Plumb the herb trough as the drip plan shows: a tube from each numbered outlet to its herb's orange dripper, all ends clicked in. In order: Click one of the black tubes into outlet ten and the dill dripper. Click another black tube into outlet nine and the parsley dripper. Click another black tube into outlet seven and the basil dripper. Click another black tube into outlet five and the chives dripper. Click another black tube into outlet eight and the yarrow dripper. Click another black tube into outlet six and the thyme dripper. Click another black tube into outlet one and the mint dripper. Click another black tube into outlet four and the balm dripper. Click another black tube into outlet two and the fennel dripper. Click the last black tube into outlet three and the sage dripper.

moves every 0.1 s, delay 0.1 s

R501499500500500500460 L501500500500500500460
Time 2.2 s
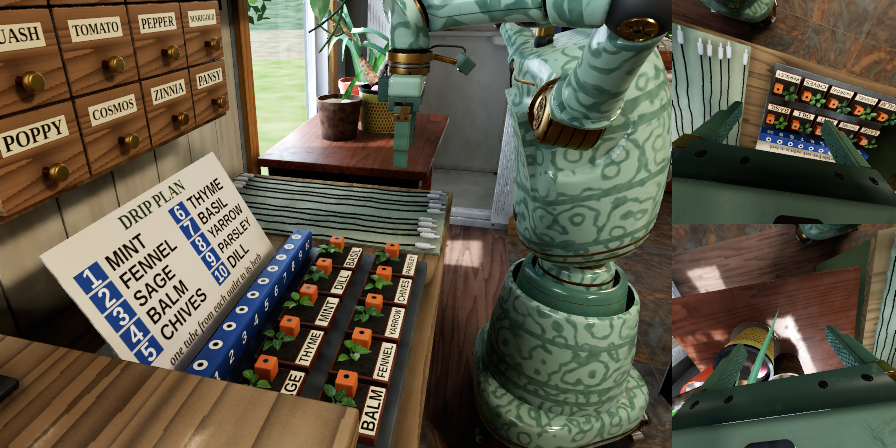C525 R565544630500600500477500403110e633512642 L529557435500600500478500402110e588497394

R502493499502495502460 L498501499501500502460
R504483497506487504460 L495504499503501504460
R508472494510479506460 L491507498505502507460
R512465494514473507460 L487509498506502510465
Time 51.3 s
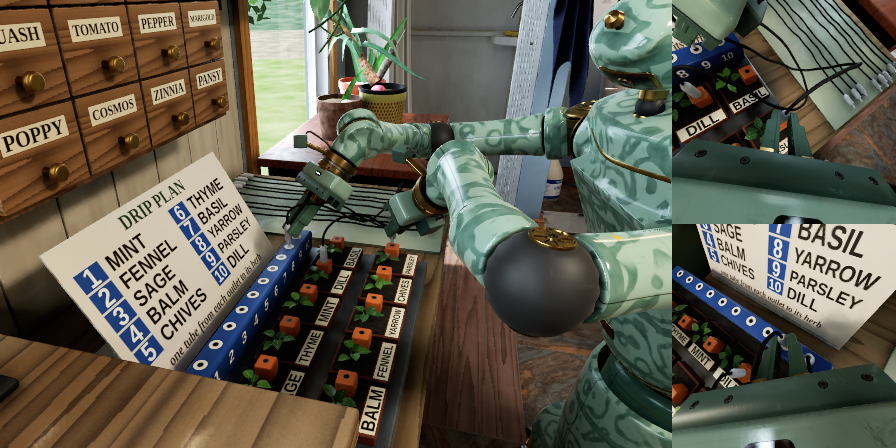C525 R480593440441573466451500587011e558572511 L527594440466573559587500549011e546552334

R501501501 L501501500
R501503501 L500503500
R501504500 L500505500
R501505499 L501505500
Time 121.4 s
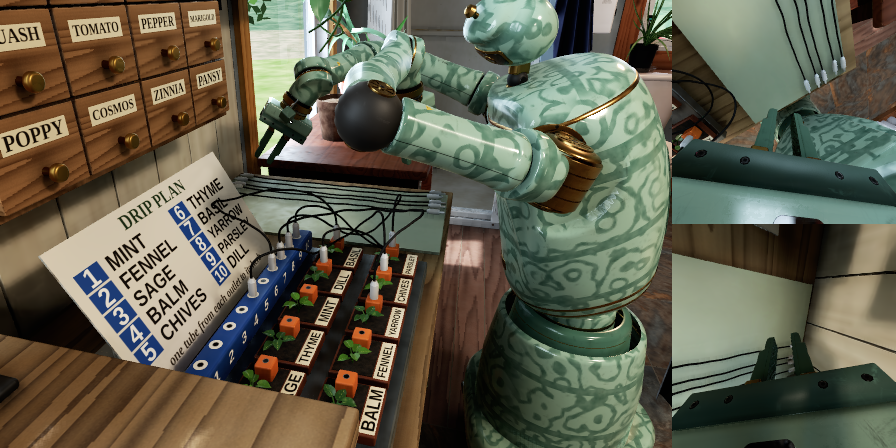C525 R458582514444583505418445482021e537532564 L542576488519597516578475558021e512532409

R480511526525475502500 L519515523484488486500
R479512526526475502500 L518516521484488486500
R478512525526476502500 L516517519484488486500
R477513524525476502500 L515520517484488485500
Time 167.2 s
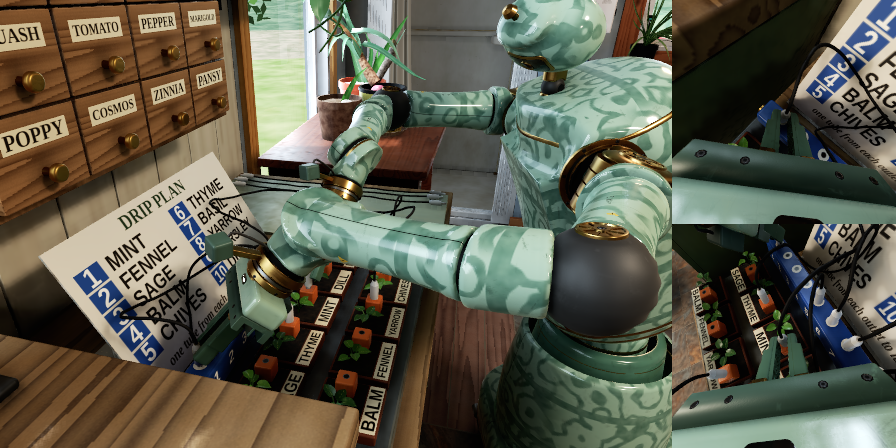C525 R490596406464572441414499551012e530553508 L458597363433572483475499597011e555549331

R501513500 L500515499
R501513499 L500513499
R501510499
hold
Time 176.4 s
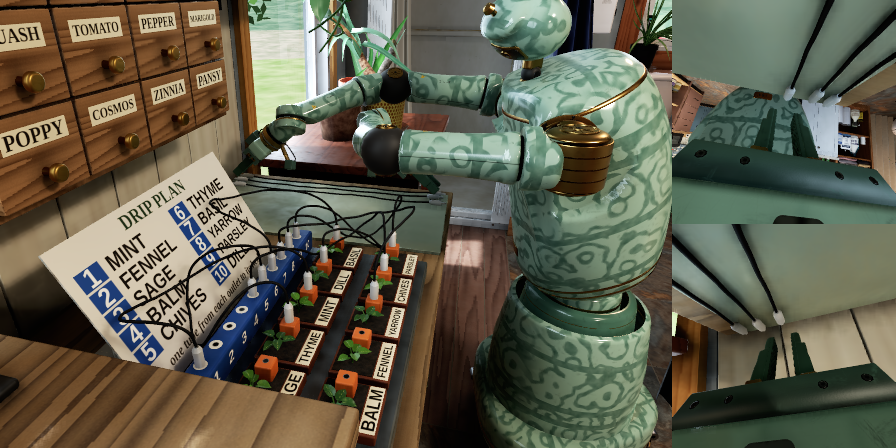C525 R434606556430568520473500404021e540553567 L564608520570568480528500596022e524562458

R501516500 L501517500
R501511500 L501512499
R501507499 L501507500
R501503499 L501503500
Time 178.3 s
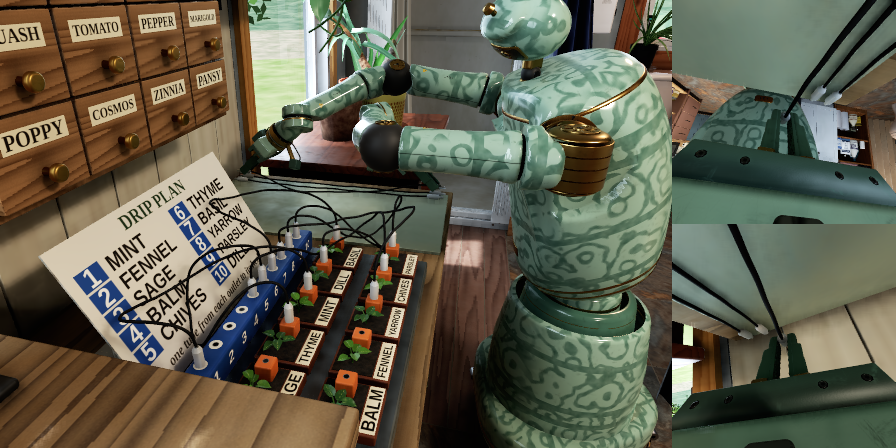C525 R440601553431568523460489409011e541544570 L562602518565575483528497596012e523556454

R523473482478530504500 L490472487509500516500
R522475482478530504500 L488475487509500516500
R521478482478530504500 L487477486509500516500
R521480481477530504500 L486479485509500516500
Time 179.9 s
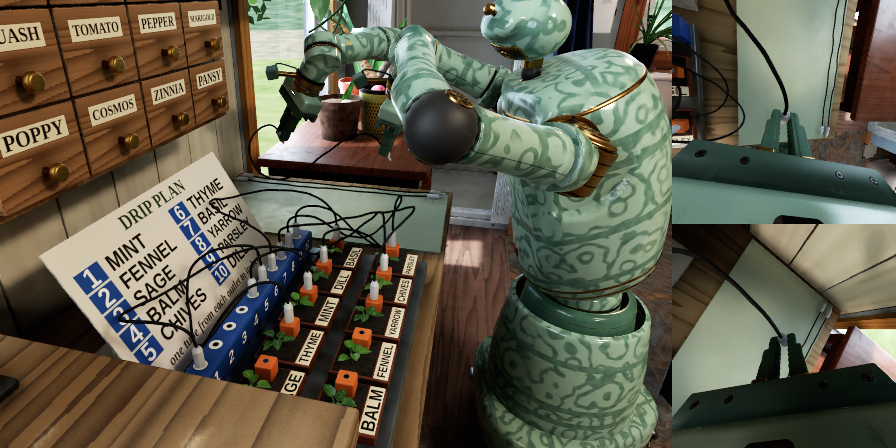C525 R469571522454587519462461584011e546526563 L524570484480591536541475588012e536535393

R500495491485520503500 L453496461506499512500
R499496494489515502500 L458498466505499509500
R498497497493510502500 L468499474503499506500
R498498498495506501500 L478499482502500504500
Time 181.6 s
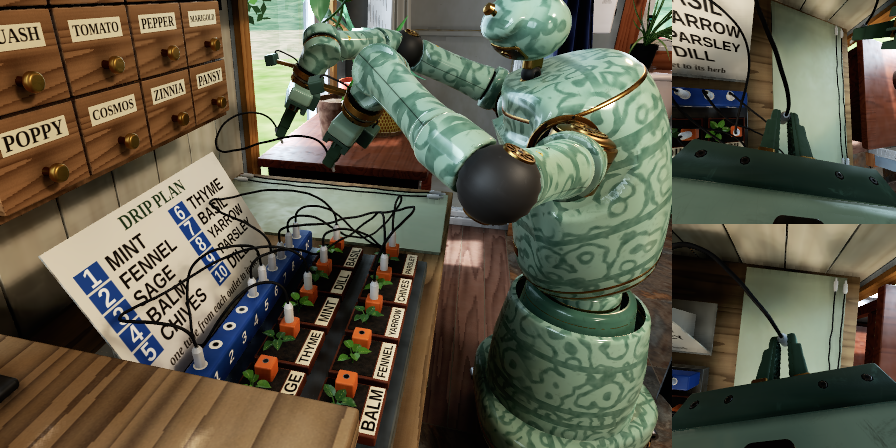C525 R469569517454588512497485599011e545528562 L498569464462581546546474585012e548545375

hold
hold
B498504503
B496513508
B493523514
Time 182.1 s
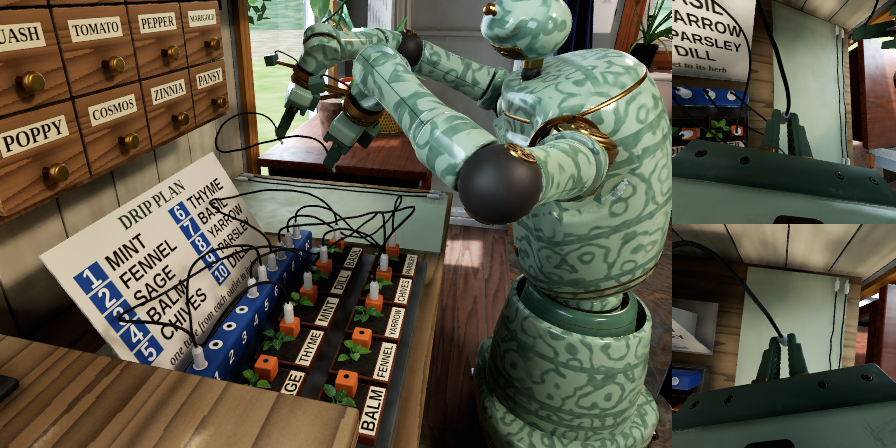C525 R469569514454588511496486599011e544528559 L499568461462581545545474585012e549545372

B489532520
B486540525
B485545528
B483550531
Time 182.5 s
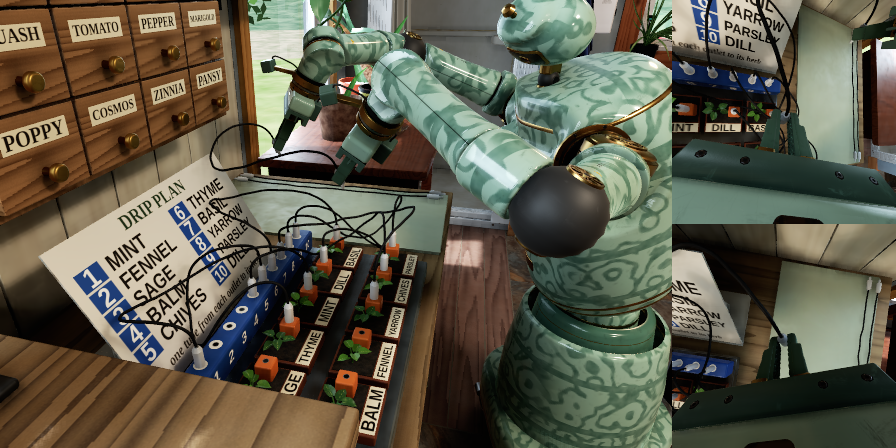C525 R470568489453588508490486598011e543528542 L503568437459581543540474588012e557545356

B482552532
B482552532
B482551531
B483548529
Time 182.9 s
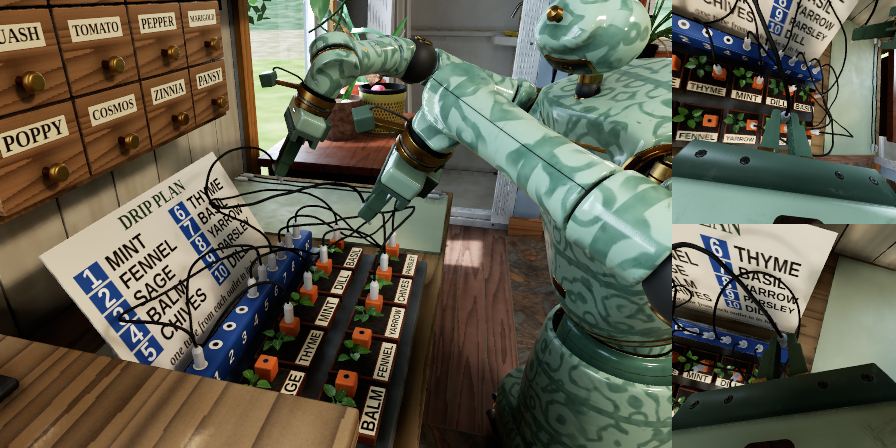C525 R476569445453588504480485597011e544528502 L514569397455581538531474591012e579545318

B486542527
B488535522
B491526516
B494517510
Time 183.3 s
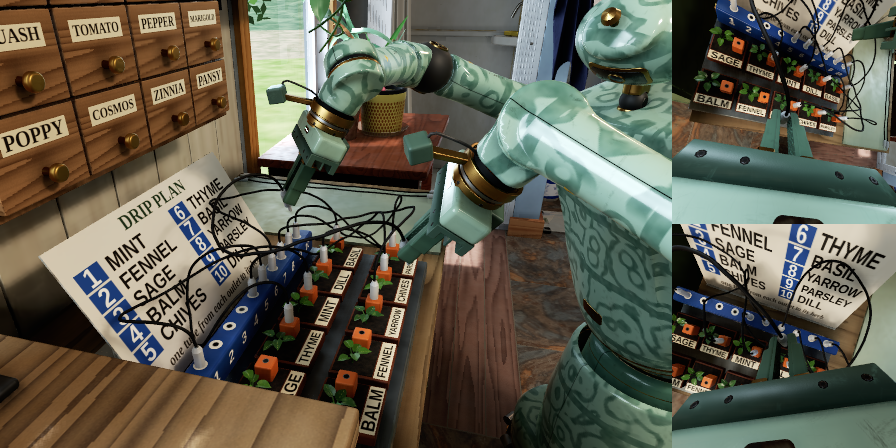C525 R483569418453588501474485595011e546528479 L524569373453580536525473593012e593545298

B498508505
R500500502
hold
hold
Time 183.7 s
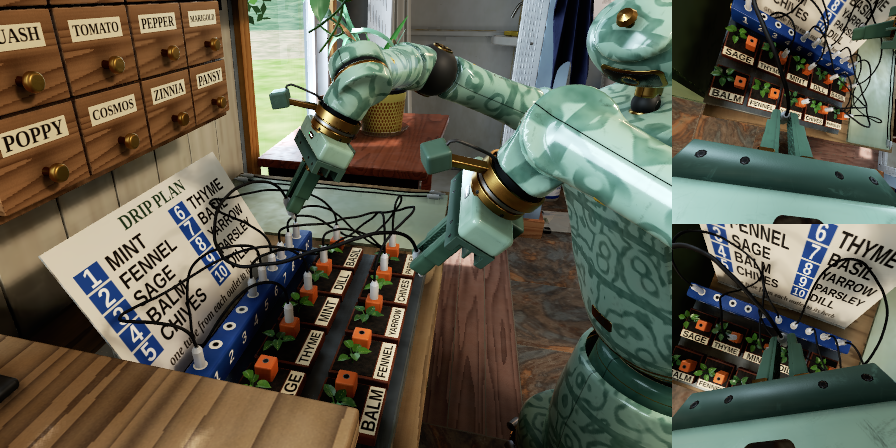C525 R483569415453588500473485595011e546528476 L525569370452581535524474593012e595545296

hold
hold
hold
R497503491498500502500 L495503493498500502500
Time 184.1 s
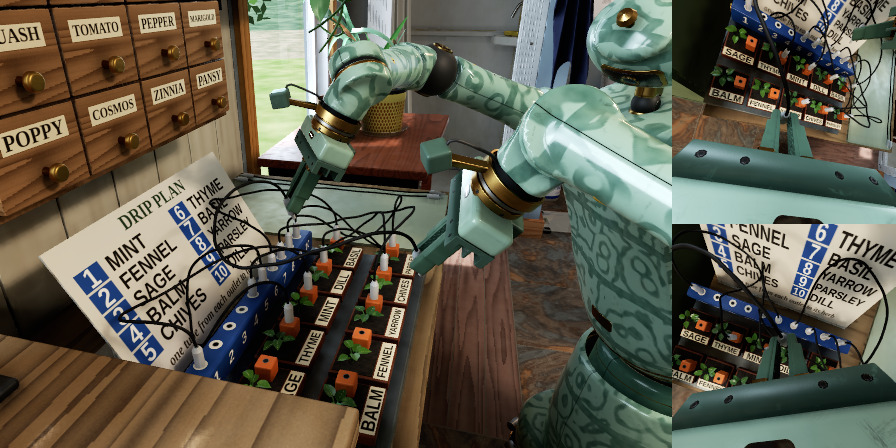C525 R484569415453588500473485595011e546528477 L525569370452581535524474593012e595545296

R492508479496500504500 L488508485496500504500
R486515467492500508500 L480517475493499508500
R483521460488500512500 L476524470489499512500
R485526463487500514500 L478529473487499514500
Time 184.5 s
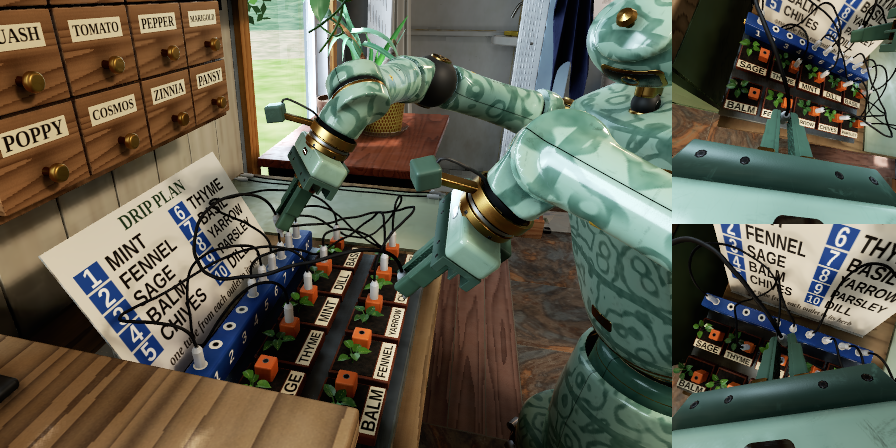C525 R479573405446584493474491596011e545532472 L519574362446579529526483595012e596547295

R489527472488500513500 L483531479488499513500
R494522484492500508500 L491525488492499508500
R498515493 L497517495
R501508498499500501500 L500509499
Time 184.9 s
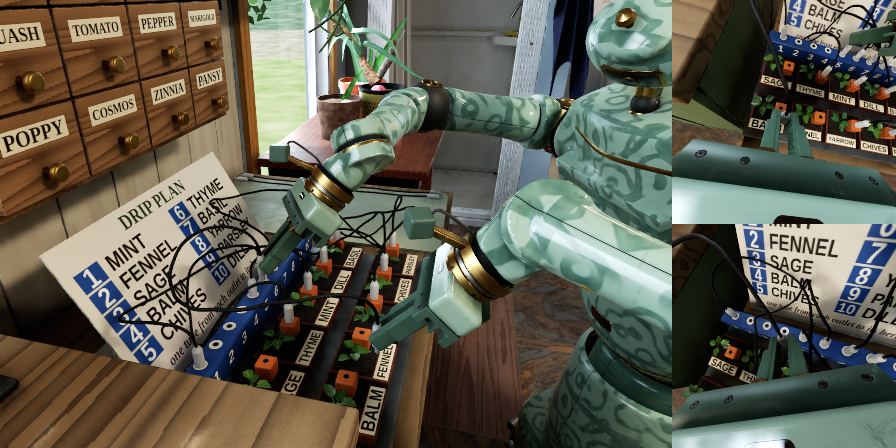C525 R474584395434574483475500597011e543543469 L512585355434573518526500597012e599553293

R501504499 L500504500
hold
hold
hold
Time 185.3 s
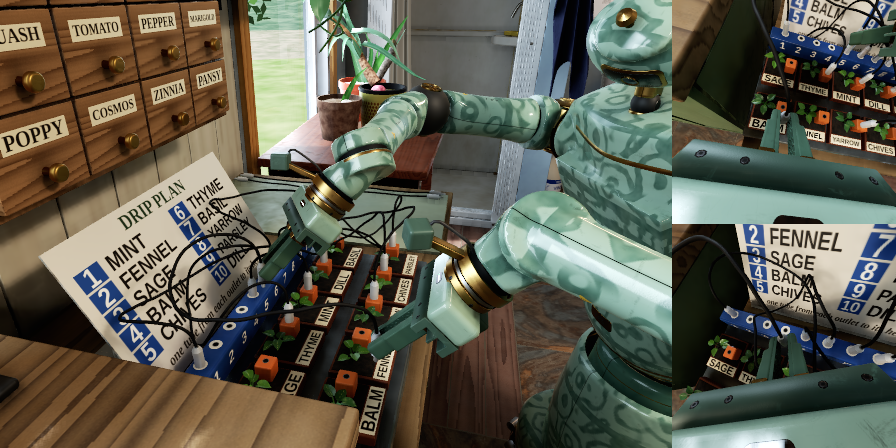C525 R474586394434573483475500597011e543545468 L512587355434573518526500597012e599554293

hold
L501499500
R501498500 L501499499
hold
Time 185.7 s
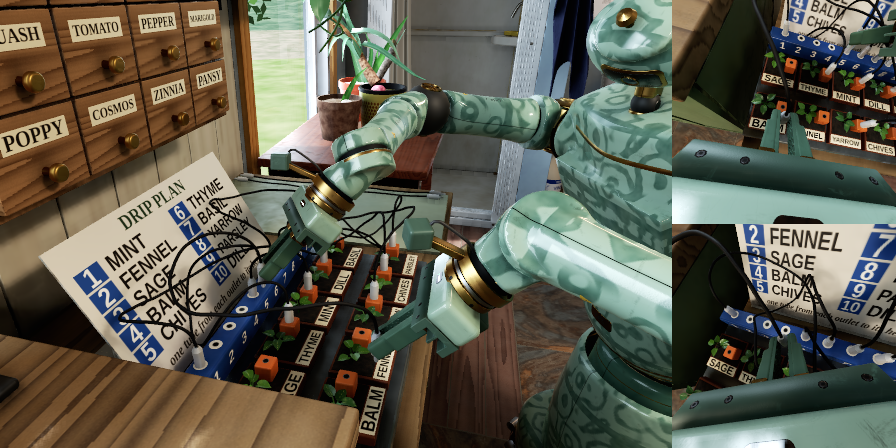C525 R474586394434573483475500597011e543545468 L512587355434573518526500597012e599554293

L501499499
hold
hold
R496502499 L496501502
R491504497 L490504504
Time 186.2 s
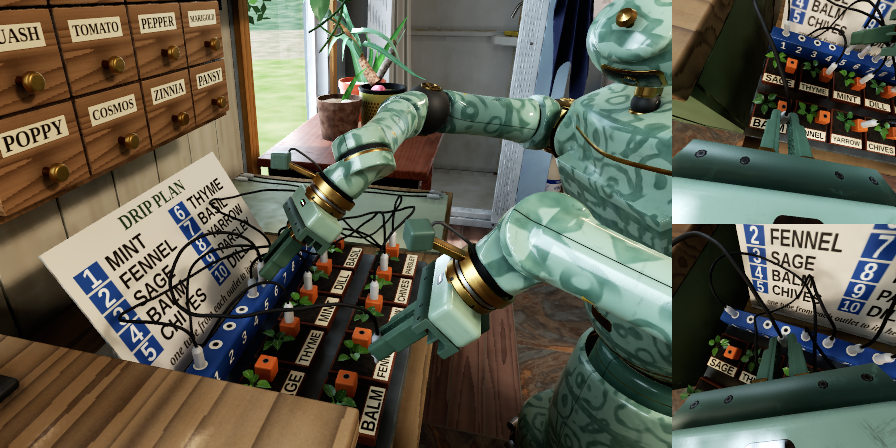C525 R474585394434573483475500597011e543544468 L512587354434573518526500597012e600554293

R485507496 L484507505
R483508495 L482508506
R486510496 L485509505
R491511498 L491510503
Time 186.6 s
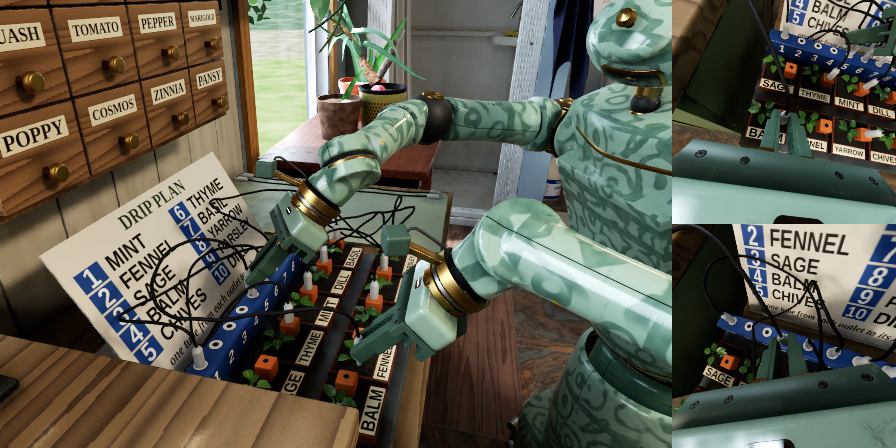C525 R468589392434574483475500597011e544549461 L505591357435574518526500596012e593555296

R496510499 L496508502
R499507499 L499506501
R501503500
L501501499
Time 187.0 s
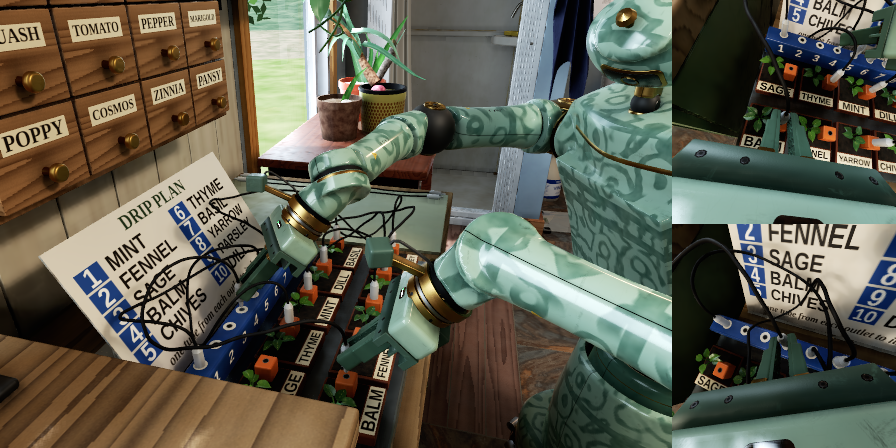C525 R466593392434573483475500597011e544551460 L503594357434573518526500597012e592556297

Le502496499
L501499500
hold
hold
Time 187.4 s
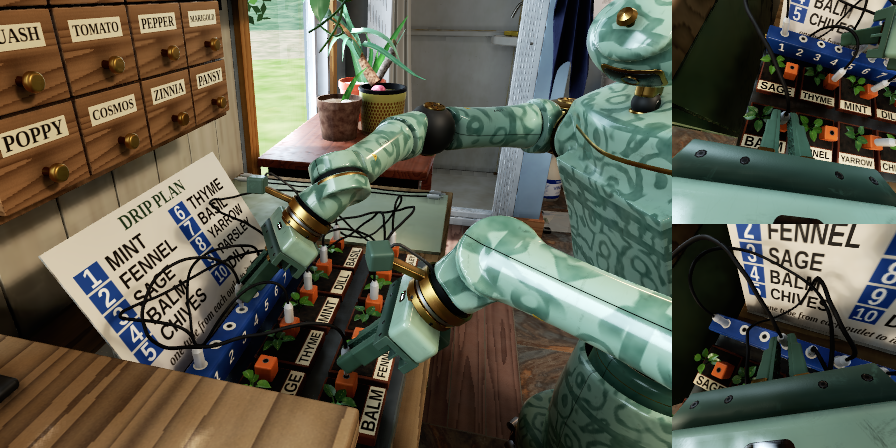C525 R466593392434573483475500597011e544552460 L503594357434573518526500596012e592555296

R500500500
R500500500 L501500501
R500502501 L500502501
R500503501 L500504500
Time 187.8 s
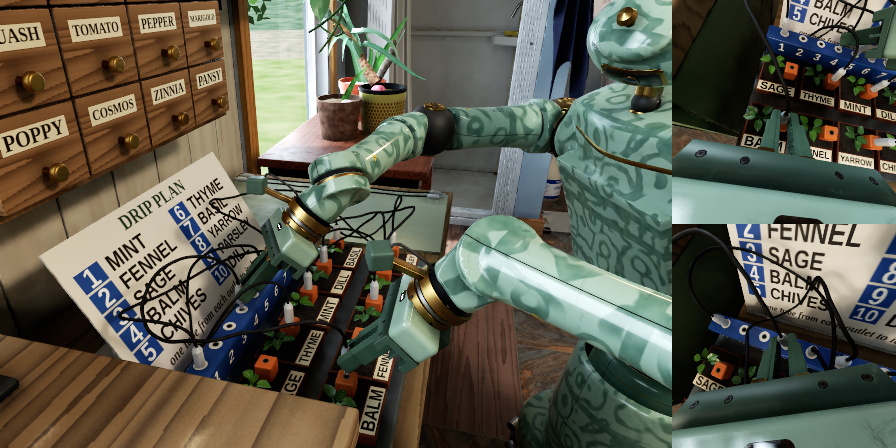C525 R466593392434573483475500597011e544552460 L504595357434573518526500597012e592556296

R501505501 L501505500
R501505500 L501505500
R501506500 L501506500
R501508500 L500507500
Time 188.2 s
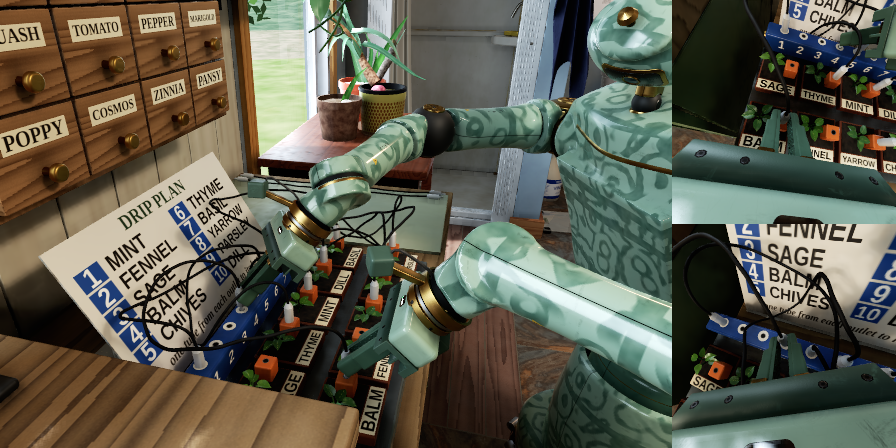C525 R466595392434573483475500597011e544553461 L503596357434573518526500596012e592556296

R500509500 L500508500
R500510500 L500508500
R500512500 L500510499
R500513500 L500512499
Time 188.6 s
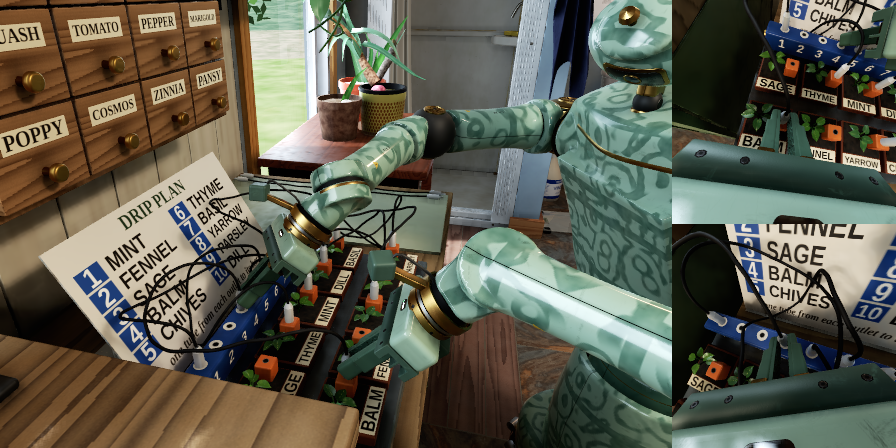C525 R466596392433572483475500597011e544554460 L504598358433572518526500596012e592557296

R500514500 L500514500
R501513500 L500512500
hold
hold
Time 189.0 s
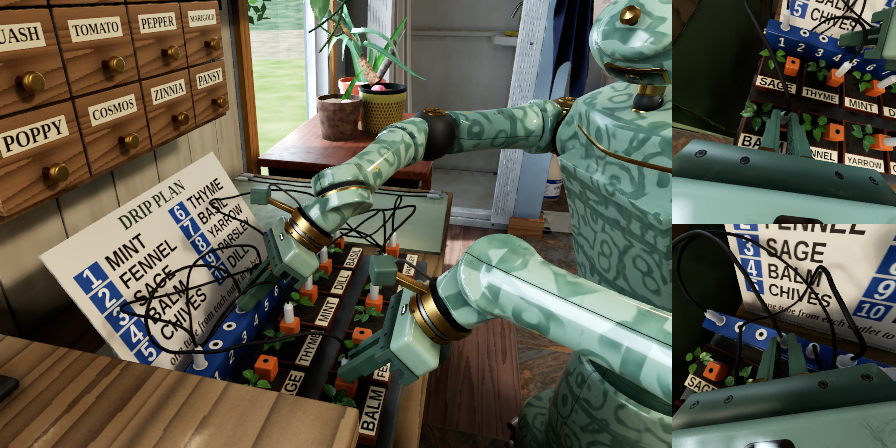C525 R466597392432571482475500597011e544555461 L504599358432571518526501596011e592558296

R500507500 L500506499
R500502500 L500501500
R500500500 L500499500
R501498501 L500497500
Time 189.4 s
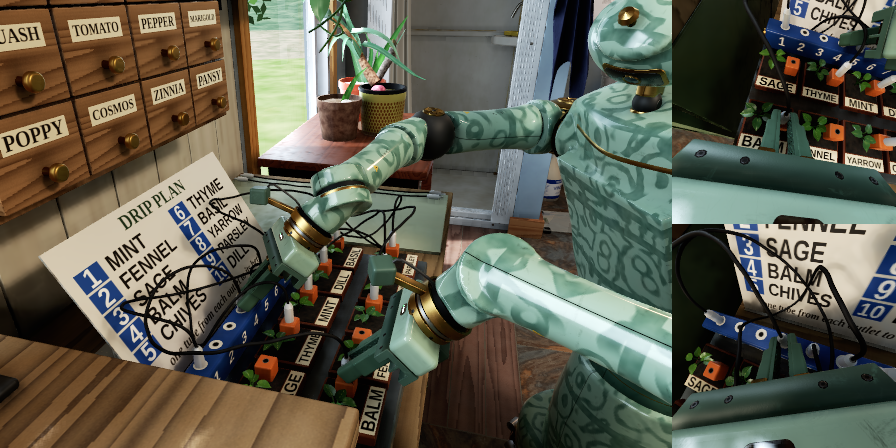C525 R466597392433572483475500597011e544554461 L504599358433572518526500596011e592558296

hold
hold
R501498500
hold
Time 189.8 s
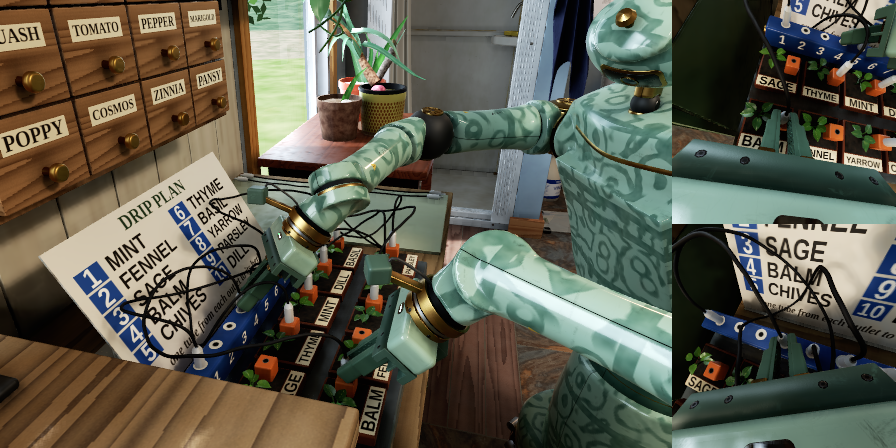C525 R466597392434573483475500597011e544554461 L503599357435574518526500596011e592558296

L501499500500500500500
hold
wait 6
R501498501500500500510 L501499500500500500510
hold
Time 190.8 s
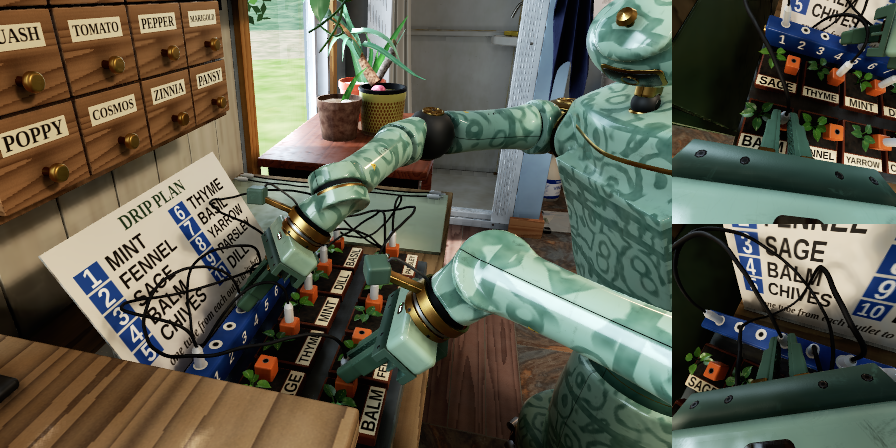C525 R466597392434573483475500597011e544554460 L503599357435574518526500596011e592557297

hold
hold
R500500500
R503494500 L503493500500500501500
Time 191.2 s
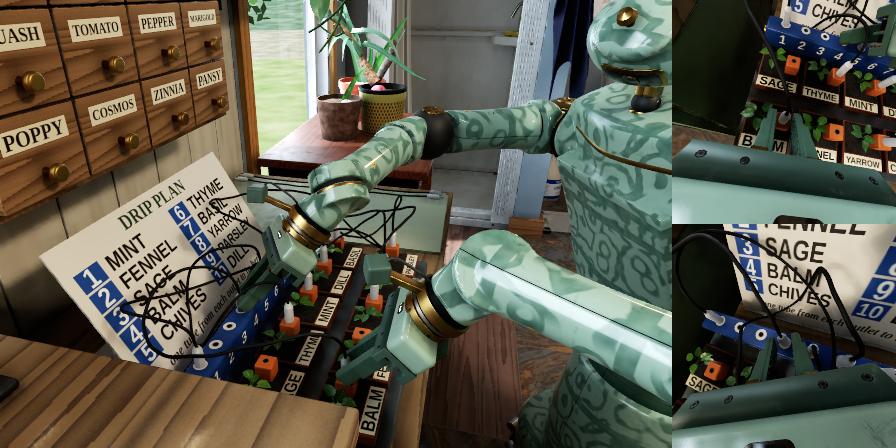C525 R466597392434573483475500597021e544553460 L503599357435574518526500596021e592557297

R507485501 L506483499
R511472504501499501500 L511471498
R514460508503497501500 L516461500499500499500
R516457513508491501500 L518458504499500496500
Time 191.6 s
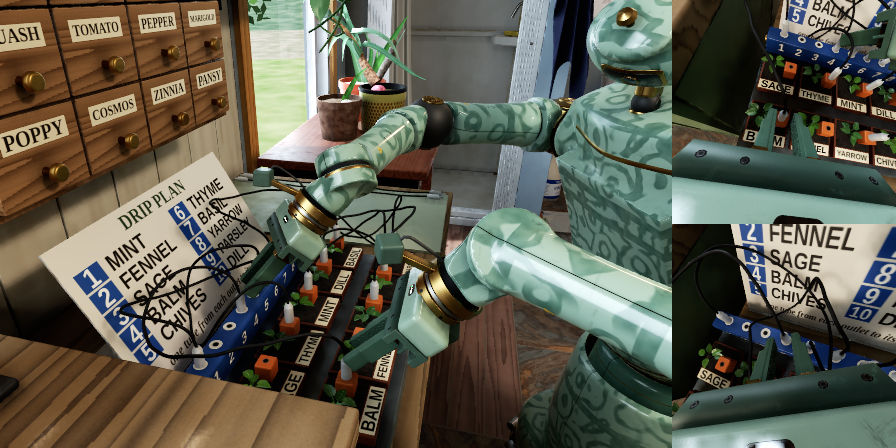C525 R470586393434573483473498596021e543546465 L507588357435574518526500597021e595554295

R516460517516484502500 L518460509499499492500
R513469520519481503500 L516469514499499491500
R511477522517483503500 L514477517499499491500
R509484521513487502500 L510485517499499493500
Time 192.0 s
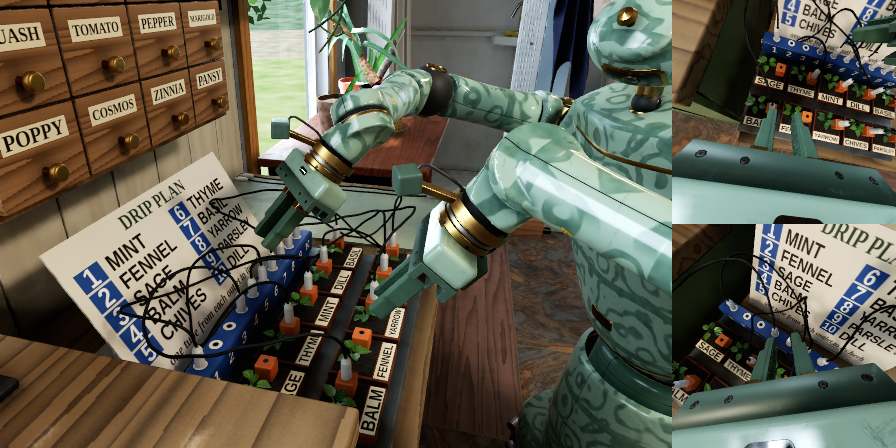C525 R476573401435574485452475584021e544534474 L514574361443581516525499597021e591545298

R506490518509492501500 L507491515500500496500
R504495511505495500500 L505496510500500498500
hold
L501499502
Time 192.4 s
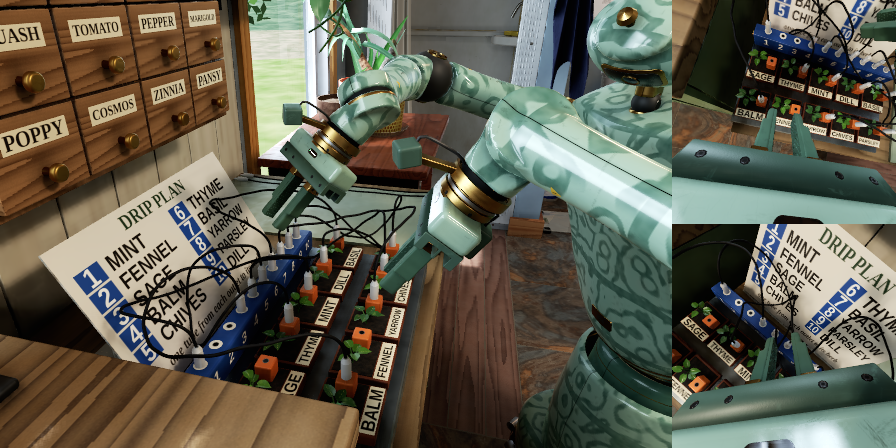C525 R477570406436575486445468577021e545531479 L516572366446583515524498597021e588543300

hold
hold
B501498499
B502494496
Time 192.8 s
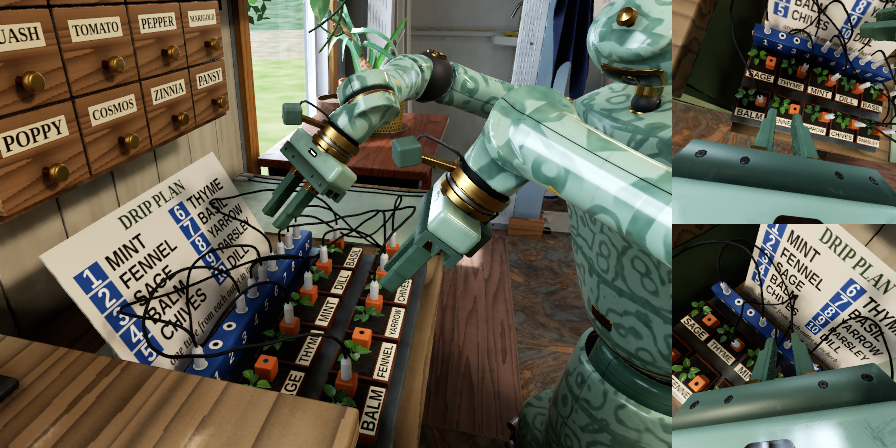C525 R477570407436575486445468577021e545531479 L516572366446583515524498597021e588543301

B504488492
L500499501 B507482488
B509476485
B510470481
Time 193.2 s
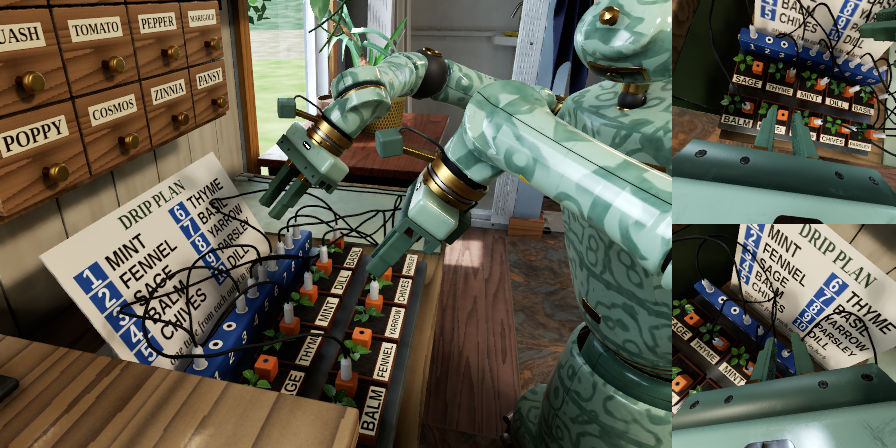C525 R474570417435575488447468579021e544531486 L512572376446583517527498596021e583543307

B512466478
B513462476
B514459474
R501499501 B515458472
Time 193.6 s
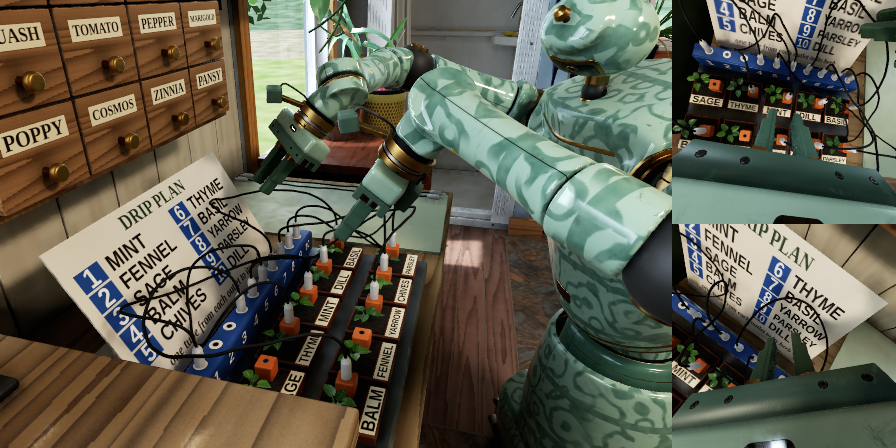C525 R466570448435575493454468583021e541531514 L501572404448583521534498594021e566543332

B515457472
B515456472
B515456472
B515458473
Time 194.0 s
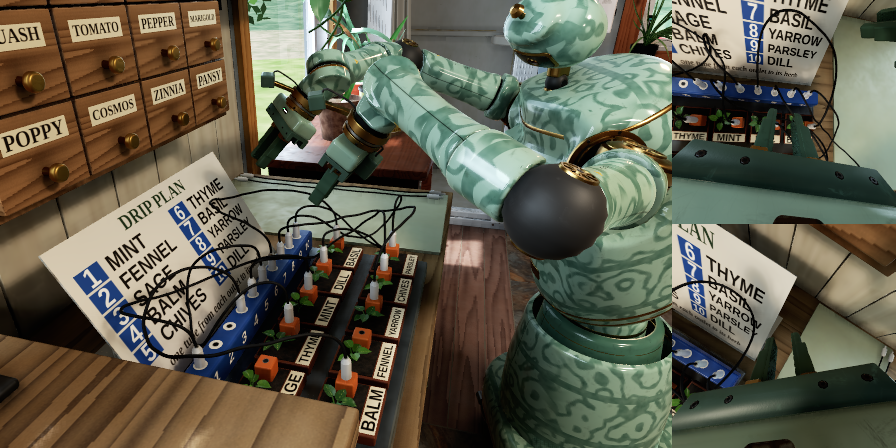C525 R461570478434575497460468586021e540531534 L492572432450583524541498591021e554543351

B514462475
B512466478
B510470481
B509475484
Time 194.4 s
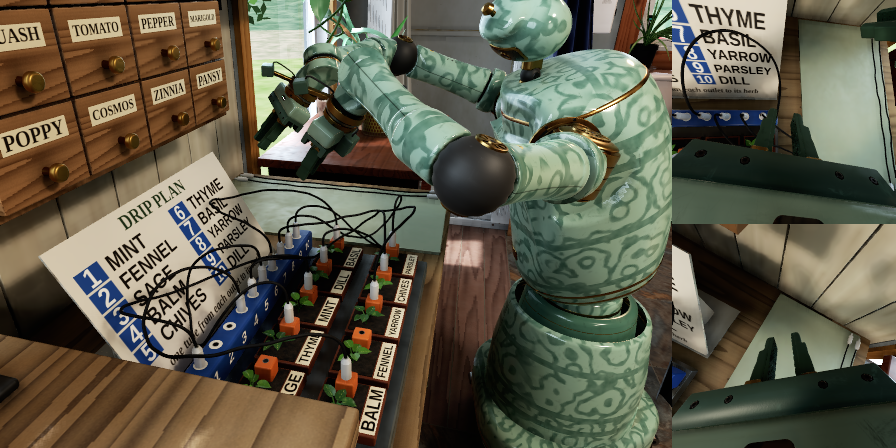C525 R458570511434575502466468589021e542531564 L486572462452583528548498588021e539543380

B507480487
B505486491
B503493495
hold
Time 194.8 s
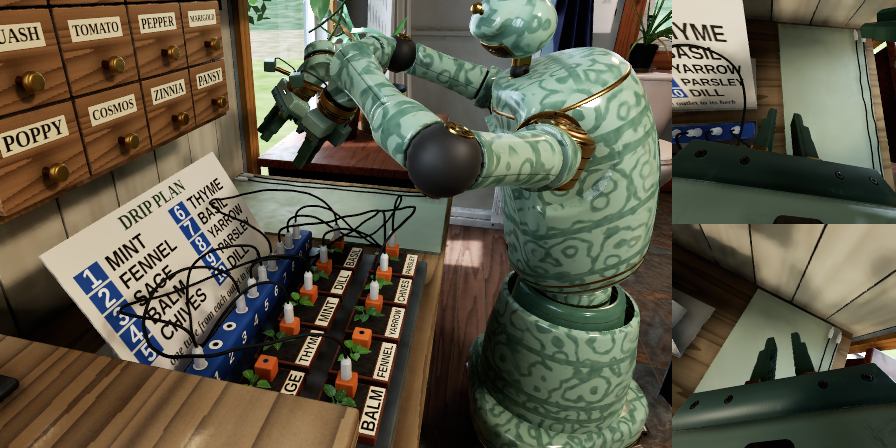C525 R458570523434575504469468590021e543531573 L484572473452583529550498587021e535543390

hold
hold
hold
hold
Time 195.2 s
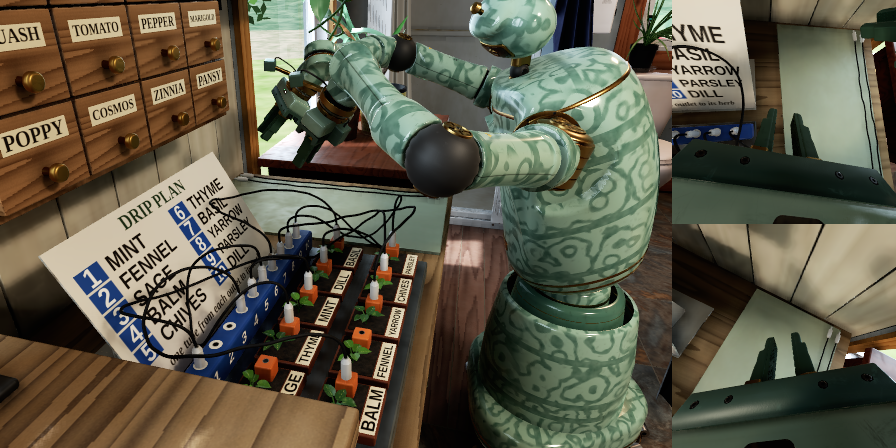C525 R458570523434575504469468590021e543531573 L484572473452583529550498586021e535543390

R501500500 L503500501
R503502502501499500500 L512501506500500499500
R505506504502498500500 L523502513499500498500
R507510508505495499500 L537504521498499496500
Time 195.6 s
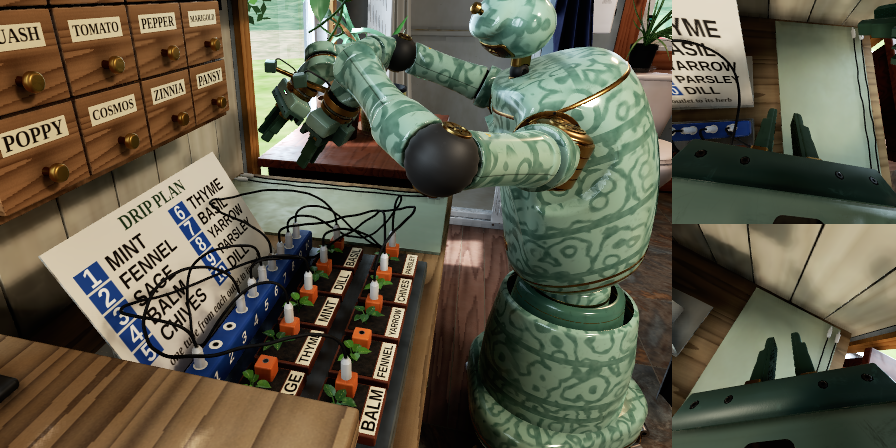C525 R458571523434575504468467589021e543531574 L487573474453583529550498587021e535543390

R508513511509490499500 L547506528497499494500
R508515513514486498500 L553508532496499491500
R506516515517483498500 L555508533496499489500
R503516517520480498500 L556509534495499487500
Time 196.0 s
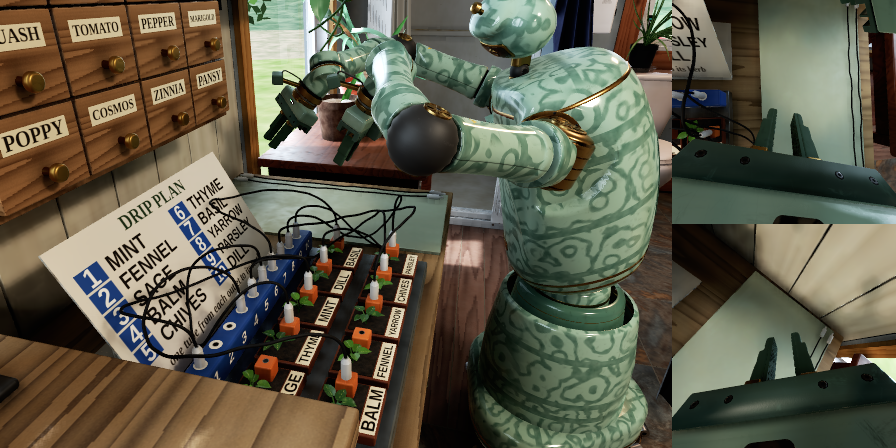C525 R461577527436576506454455577021e544532578 L507575486461589524548497588021e530539398

R500515519523477497500 L554509534494498485500
R497513520525476497500 L549509533493498484500
R495512519525476497500 L543509530494498484500
R494511518524475497500 L539508528494498484500
